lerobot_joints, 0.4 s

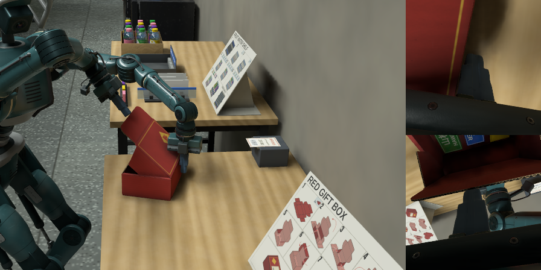R joints 125 10 -106 120 79 -77 111, 409 14 1029, 62 0 -79, 0 100 0, 0. L joints 88 2 -113 42 108 -73 -52, 598 56 822, -1 -1 -100, 100 0 -1, 0. Torso joints 354. Base. Camera 900 -1560 1682, -13 90 -41, 99 17 4
{"right_j1.pos": 125.2, "right_j2.pos": 10.2, "right_j3.pos": -106.3, "right_j4.pos": 119.8, "right_j5.pos": 78.9, "right_j6.pos": -77.0, "right_j7.pos": 111.3, "right_grip.pos": 0, "left_j1.pos": 88.3, "left_j2.pos": 1.8, "left_j3.pos": -113.5, "left_j4.pos": 41.9, "left_j5.pos": 107.5, "left_j6.pos": -73.2, "left_j7.pos": -52.0, "left_grip.pos": 0, "t1.pos": 353.7, "forward.pos": 0.0, "left.pos": 0.0, "turn_left.pos": 0.0}

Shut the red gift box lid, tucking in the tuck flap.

{"right_j1.pos": 124.2, "right_j2.pos": 10.0, "right_j3.pos": -107.4, "right_j4.pos": 119.4, "right_j5.pos": 77.4, "right_j6.pos": -76.4, "right_j7.pos": 111.5, "right_grip.pos": 0, "left_j1.pos": 88.1, "left_j2.pos": 2.0, "left_j3.pos": -113.7, "left_j4.pos": 42.4, "left_j5.pos": 107.2, "left_j6.pos": -72.4, "left_j7.pos": -51.7, "left_grip.pos": 0, "t1.pos": 353.4, "forward.pos": 0.0, "left.pos": 0.0, "turn_left.pos": 0.0}
